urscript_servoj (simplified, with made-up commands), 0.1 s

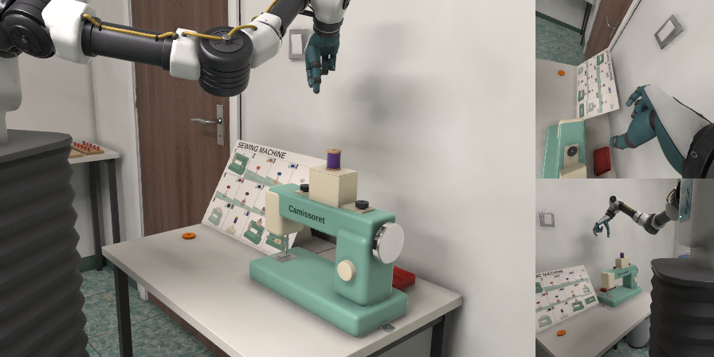R joints 37 72 79 85 -91 -28, 436 -589 475, -1 1 -100, 93 37 -1, 45, tips 15 4 125, 15 84 117, 6 43 75, -10 40 67, -21 39 60. Torso joints 432. Base. Camera -773 -856 559, 93 29 -24, 30 -95 1
servoj([0.6375, 1.2540, 1.3829, 1.4778, -1.5846, -0.4865])
rq_move(137)
set_thumb([0.015, 0.004, 0.125])
set_index([0.015, 0.084, 0.117])
set_middle([0.006, 0.043, 0.075])
set_ring([-0.010, 0.040, 0.067])
set_little([-0.021, 0.039, 0.060])
set_torso([0.432])
set_base([0.000, 0.000, 0.0000])

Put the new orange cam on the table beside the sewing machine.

servoj([0.5250, 1.2184, 1.4819, 1.4732, -1.4835, -0.4145])
rq_move(144)
set_thumb([0.015, 0.007, 0.120])
set_index([0.015, 0.080, 0.112])
set_little([-0.021, 0.039, 0.059])
set_base([0.000, 0.000, 0.0004])
